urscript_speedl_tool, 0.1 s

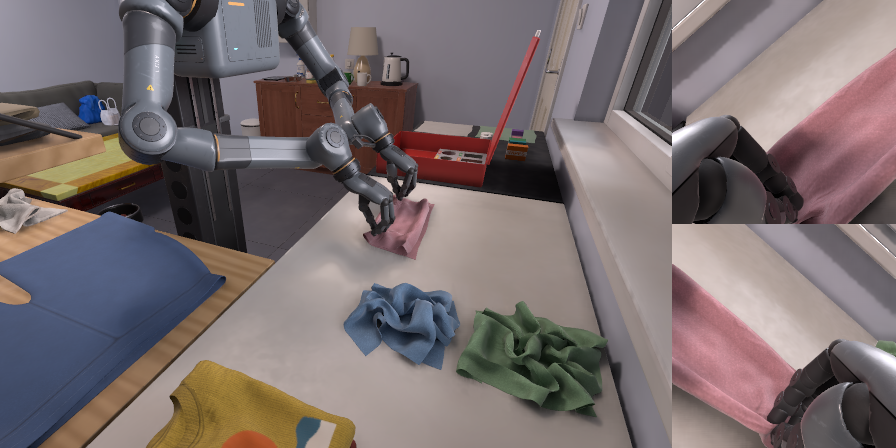R 91 406 759, 3 100 0, 94 -3 -33, 0, tips 16 45 121, 24 57 124, 6 57 123, -13 53 121. L 178 407 945, 1 100 -2, -90 2 44, 0, tips 15 -46 123, 24 -51 125, 6 -49 125, -13 -48 121. Base. Camera 1199, 0 47 88, 100 0 0

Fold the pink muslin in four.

speedl(in_tool([0.008, 0.005, -0.041, 0.00, 0.00, 0.00]), a=5) # right
rq_move(255) # right
set_thumb([0.000, 0.000, 0.000]) # right
set_index([0.000, 0.000, 0.000]) # right
set_middle([0.000, 0.000, 0.000]) # right
set_ring([0.000, 0.000, 0.000]) # right
speedl(in_tool([-0.001, -0.009, -0.035, 0.00, 0.00, 0.00]), a=5) # left
rq_move(255) # left
set_thumb([0.000, 0.000, 0.000]) # left
set_index([0.000, 0.000, 0.000]) # left
set_middle([0.000, 0.000, 0.000]) # left
set_ring([0.000, 0.000, 0.000]) # left
set_base([0.000, 0.000, 0.00])
